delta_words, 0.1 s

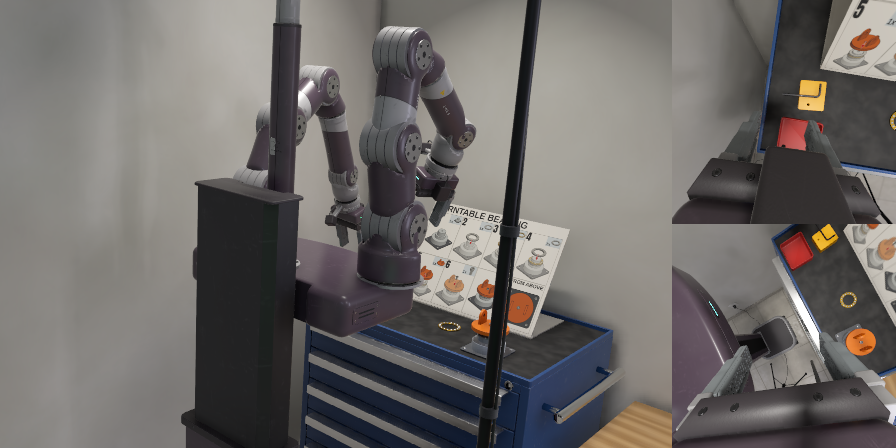R 200 368 1603, -26 92 29, 86 8 51, 94. L 81 541 1991, 19 93 31, 73 7 -68, 64. Base. Camera 701, 1 24 97, 100 -6 0

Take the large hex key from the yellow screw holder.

R right 0 L right 9 down 20 away 4 tipaway 7 cw 22 tipleft 6
